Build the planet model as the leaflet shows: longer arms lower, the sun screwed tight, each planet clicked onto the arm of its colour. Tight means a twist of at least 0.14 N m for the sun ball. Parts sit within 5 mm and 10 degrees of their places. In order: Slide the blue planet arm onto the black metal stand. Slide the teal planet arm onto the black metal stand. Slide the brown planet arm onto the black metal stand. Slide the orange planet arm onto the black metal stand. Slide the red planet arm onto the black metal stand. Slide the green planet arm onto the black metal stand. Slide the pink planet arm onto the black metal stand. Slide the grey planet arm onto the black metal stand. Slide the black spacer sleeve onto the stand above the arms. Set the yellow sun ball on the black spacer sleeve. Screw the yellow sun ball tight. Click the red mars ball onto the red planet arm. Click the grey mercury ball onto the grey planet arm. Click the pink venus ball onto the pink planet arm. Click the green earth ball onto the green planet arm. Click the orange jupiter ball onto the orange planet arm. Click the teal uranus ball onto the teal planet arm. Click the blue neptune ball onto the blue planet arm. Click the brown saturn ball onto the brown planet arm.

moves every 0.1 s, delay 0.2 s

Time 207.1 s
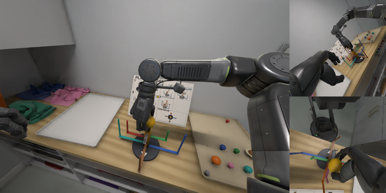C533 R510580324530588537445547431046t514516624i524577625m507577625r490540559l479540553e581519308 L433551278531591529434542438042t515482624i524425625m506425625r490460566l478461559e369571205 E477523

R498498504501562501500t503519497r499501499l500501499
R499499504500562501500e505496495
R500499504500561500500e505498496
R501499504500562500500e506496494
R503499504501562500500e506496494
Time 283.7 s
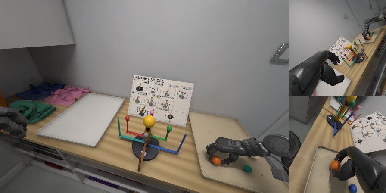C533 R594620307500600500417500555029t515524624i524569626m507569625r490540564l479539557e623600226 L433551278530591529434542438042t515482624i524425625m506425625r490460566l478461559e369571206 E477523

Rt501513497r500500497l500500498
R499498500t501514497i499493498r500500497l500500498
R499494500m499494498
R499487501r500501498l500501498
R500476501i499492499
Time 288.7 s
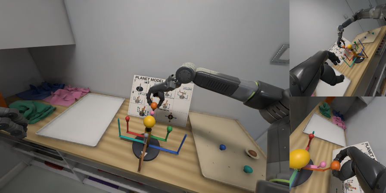C533 R519579354499600501416499555028t515525624i524568625m506569625r490543556l478542551e607538301 L433551278531591529434542438042t515482624i524425625m506425625r490460566l478461559e369571205 E477523

R500499499
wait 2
R500502500498500500500
R500505502497500500500
R500507502497500500500
R500509500497500501500
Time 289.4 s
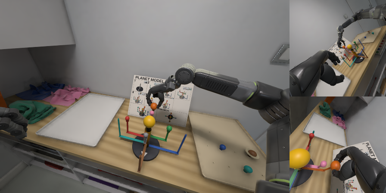C533 R519580354499600499416499555028t514525624i524568625m506569625r490543556l478542551e607539301 L433551278531591529434542438042t515482624i524425625m506425625r490460566l478461559e369571205 E477523

R501511499
R501512499498500500500
R501511499
hold
hold
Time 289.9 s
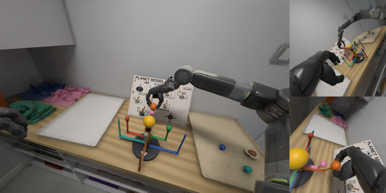C533 R519582355497600497417499555028t513525624i524568625m506569624r490543556l478542551e606539302 L433551278531591529434542438042t515482624i524425625m506425625r490460566l478461559e369571206 E477523

R501507498t503513497i499493498m500494498
R501505498t501504499i500498499m500498499
R501502498t500499500i500501500m500501500
R501499498t500499500i500501500
R501492498t500498500i500502500m500502500
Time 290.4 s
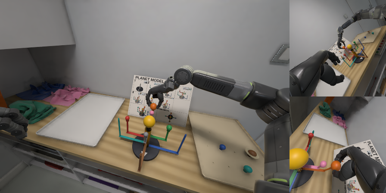C533 R519582355497600496417500555030t513524624i524568625m506569624r490543556l478542551e606539302 L433551278531591529434542438042t515482624i524425625m506425625r490460566l478461559e369571206 E477523

R503483497t500498500i500502500m500503500
R511472493500501500500t500494500i500507500m500506500r500499501l500499501
R521468488500503500500t501495500m500505501r500499502l500500503
R536479481500505500500r500498506l500499503
R547496476500506500500t501499500r500499504l501498506
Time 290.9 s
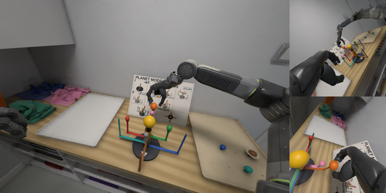C533 R521574353498600495417501556040t513519624i524574625m506575624r490543556l478541552e607537300 L434551278531591529434542438042t515482624i524425625m506425625r490460566l478461559e369571205 E477523

R553507473500507499500t501499500r500497504
R553509472501507499500r500498504l500500503
R553510472501507499500t501500500l500500502
R553510472500507499500
R554510472500507499500r500501501
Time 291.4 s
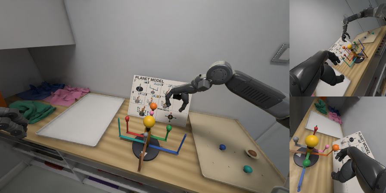C533 R545573341497600497424500565045t515517624i524577625m506576625r490539564l478540558e622548285 L433551278531591529434542438042t515482624i524425625m506425625r490460566l478461559e369571205 E477523

R554509472500507499500r500501501e515546460
R553509472500507499500e510543459
R553510473499507499500
R553509473500507499500
R553510472500507498500
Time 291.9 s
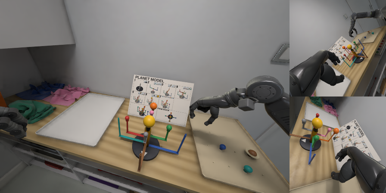C533 R571579327498600498433500574044t515517624i524577625m506576625r490540565l478539559e632571265 L433551278531591529434542438042t515482624i524425625m506425625r490460566l478461559e369571206 E477523

R554510472500508498500r500500501
R553509473500507499500e494526466
R553510473500507499500e497512457
R554510472499507499500e499501451
R554509472500507498500e497500456
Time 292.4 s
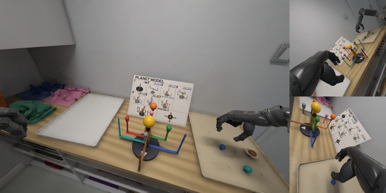C533 R598584314498600500442499582044t515517624i524577625m506576625r490540566l478539559e630590247 L433551278531591529434542438042t515482624i524425625m506425625r490460566l478461559e369571206 E477523

R553511473500507498500e495499458
R547519476500506499500e491505461
R541529479500506499500
R527539486500504499500
R514544493
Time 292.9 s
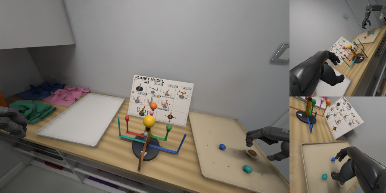C533 R623591301499600500452499588044t515517624i524577625m506576625r490540566l478539559e627591225 L433551278531591529434542438042t515482624i524425625m506425625r490460566l478461559e369571206 E477523

R504537498
R501525500
R499512501
hold
hold
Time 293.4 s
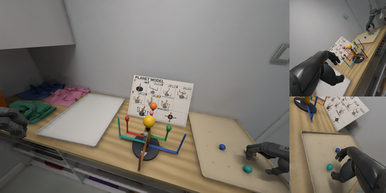C533 R629609298500600500455500589044t515517624i524577625m506576625r490540566l478539559e620599216 L433551278530591529434542438042t515482624i524425625m506425625r490460566l478461559e369571206 E477523

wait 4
R499499502
hold
hold
hold
R498507501500501500500t500503500i500497500m500498500
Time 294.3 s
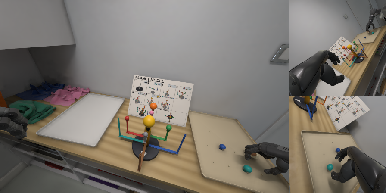C533 R629609298500600500455500589044t515517624i524577625m506576625r490540566l478539559e620600216 L433551278530591529434542438042t515482624i524425625m506425625r490460566l478461559e369571206 E477523

R498515502i500499500m500499500
R498523503t500508499i500496499m500497499r500500498l500500499
R499525503t500499500i499500500m501500500r499500500l500500501
R499522501t500505500i500497500m500497500r500500499l501500500
R499515500t500499501i500499501m500499501r500500501l501500501
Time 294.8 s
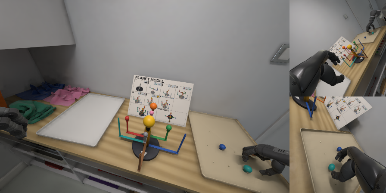C533 R628614299500600500455500590039t515521624i524574625m506575625r490540566l478539559e618602215 L433551278530591529434542438042t515482624i524425625m506425625r490460566l478461559e369571206 E477523

R499508500t500503500i500499500m500499500
Rt500499500m500499500
Rt500499500
hold
hold
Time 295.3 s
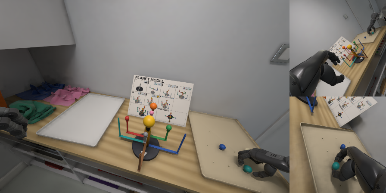C533 R628622299500600500455500590035t515522624i523573625m506572625r490540566l479539560e616605214 L433551278530591529434542438042t515482624i524425625m506425625r490460566l478461559e369571206 E477523

Rt500505500i500496500m500496500
hold
Ri500496500m500496500
Rt500504500i500496500m500496500
Rt500504500i500496500m500496500
Rt500504500i500496500m500496500
Rt500499500i500496500m500501500
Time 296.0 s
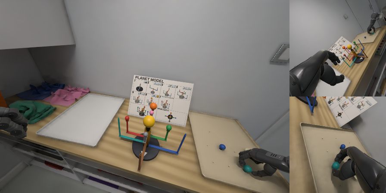C533 R628622299500600500455500590025t515527624i523568625m506567625r490540566l479539560e616605214 L433551278530591529434542438042t515482624i524425625m506425625r490460566l478461559e369571206 E477523

Ri500496500m500501500
Rt500505499i500499500m500497499
Rt501513497i500498499m500494498r500500497l500500498
hold
Rt501512497i499496499r500500497l501500497
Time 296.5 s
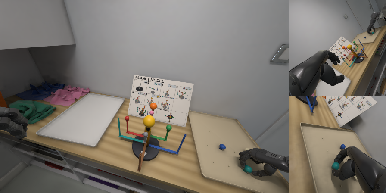C533 R628622299500600500455500590023t515527625i524563625m506566625r490540566l479539560e616605214 L433551278530591529434542438042t515482624i524425625m506425625r490460566l478461559e369571206 E477523

Rt501512497i499495499m500494498r500500497l501500497
Rm500493498r500500497
Rt501513497i499494498r500500497l500500498
Rt501513496r500500497l500500498
Rt501514496l500500498
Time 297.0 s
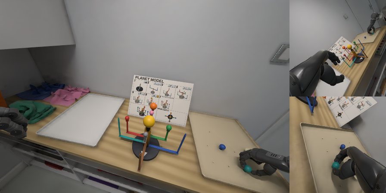C533 R628622299500600500455500590019t515530624i524564625m506565625r490540562l479539555e616605214 L433551278530591529434542438042t515482624i524425625m506425625r490460566l478461559e369571206 E477523

Rr500501497l500501498
Rm499493497l500501498
R499497501t501515496i499494498m499492497
R499491501r499501499l500501499
R500481501i499493498
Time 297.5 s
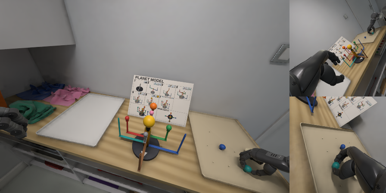C533 R628622299500600500456500590019t515530624i523564625m506565625r491541557l479540552e616605214 L433551278530591529434542438042t515482624i524425625m506425625r490460566l478461559e369571206 E477523

R500471501m500492497r499501499l500501499
R500460501
R499450501
R499444500t500511497i500496499m500493498r500502499
R499442500t501512496i499495499m500492497
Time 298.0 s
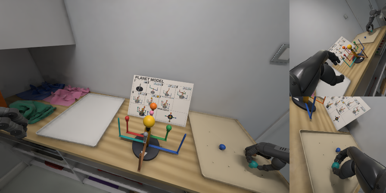C533 R628608299500600500455500590017t515531624i523562625m505564625r490542556l478542551e620601216 L433551278530591529434542438042t515482624i524425625m506425625r490460566l478461559e369571206 E477523

R499441501t501514496r500501500
R499442501t501516495i499493498m500491496
R497441501e517466526
R495442502
R483452505499499500500i499494498
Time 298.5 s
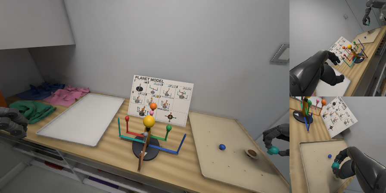C533 R628579299500600500456500590017t515531624i524562625m505564625r490543556l478542551e629588226 L433551278530591529434542438042t515482624i524425625m506425625r490460566l478461559e369571206 E477523

R465467509500497500500
R450483511499495500500
R445493512500494500500
R443498513500494500500e502490514
R442499513500494500500 L499500500
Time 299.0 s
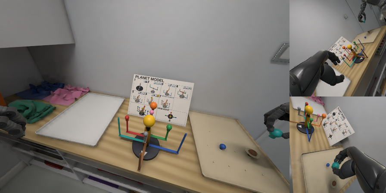C533 R614561302500600500451500587016t515531624i524562625m506564625r490543556l478542551e634576239 L434550278530591529434542438042t515482624i524425625m506425625r490460566l478461559e369571206 E477523

R442500513500494500500
R442500513500494501500
R442500514500494501500
R443499513500495501500
R442499513500494501500e493483541 Le500500499
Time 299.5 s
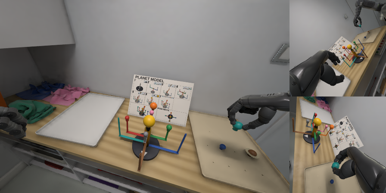C533 R585561309500600499443501582016t515531624i524562625m506564625r490543556l478542551e635570249 L434550278530591529434542438042t515482624i524425625m506425625r490460566l478461559e369571206 E477523

R443499513501494501500e490481541
R443499513501494501500
R443500512500495500500
R443499512500495500500
R443499512501494501500e476471539
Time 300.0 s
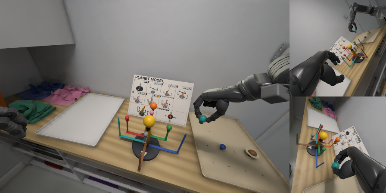C533 R557561315500600499435501576016t515531624i524562625m506564625r490543556l478542551e631560269 L433551278530591529434542438042t515482624i524425625m506425625r490460566l478461559e369571206 E477523

R443499513501494501500e474470537
R443498513501494501500e470471537
R443499512500494501500
R443499512500494501500e464472532
R443499512501494501500
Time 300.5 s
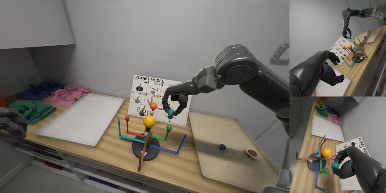C533 R528561322501600499427501569016t515531624i524562625m506564625r490543556l478542551e618546290 L433551278530591529434542438042t515482624i524425625m506425625r490460566l478461559e369571205 E477523

R444498513501495501500
R444499512501495501500
R443499513500494501500
R444499512500494501500
R444499512501494501500
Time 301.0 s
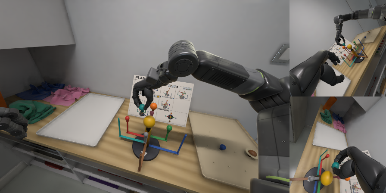C533 R500562328500600499421501561016t515531624i524562625m506564625r490543556l478542551e598533306 L433551278530591529434542438042t515482624i524425625m506425625r490460566l478461559e369571205 E477523

R452504510501495501500
R464512508501496501500
R479520506
R492524503t500515495m500490495
R499523501
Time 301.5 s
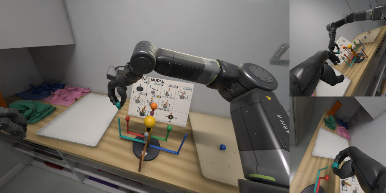C533 R476565334500600499416501554016t515531624i524562625m506564625r490543556l478542551e576527314 L434551278531591529434542438042t515482624i524425625m506425625r490460566l478461559e370571205 E477523

R502520500
R502513500e501501500
R501506499500500500500e501498499
Re499497499
R501499499
